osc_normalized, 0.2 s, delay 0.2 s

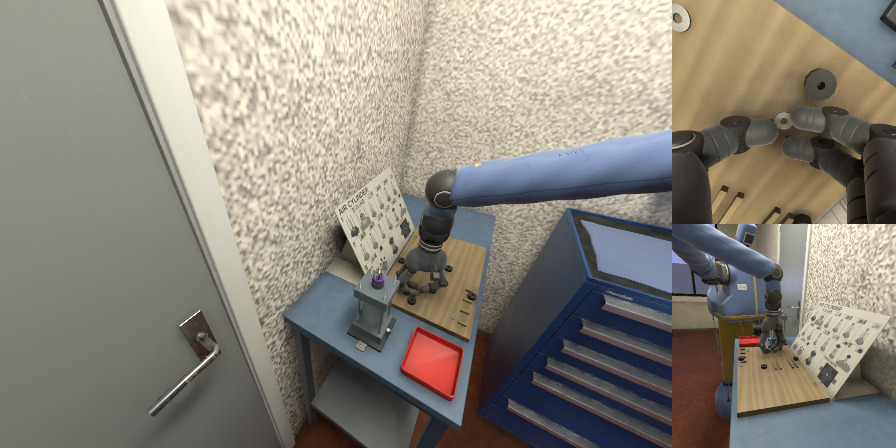R 698 -133 21, 0 0 -100, -11 99 0, 6, tips 0 -17 159, 15 15 161, -15 9 159. Base. Camera 144 13 618, 81 17 -56, 20 -98 0

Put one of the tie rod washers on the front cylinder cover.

[-0.033, 0.048, 0.228, 0.000, 0.000, 0.000, 1.00, 0.000, 0.000, 0.000, 0.000, 0.000, 0.000, 0.000, 0.000, 0.000, 0.000, 0.000, 0.000]
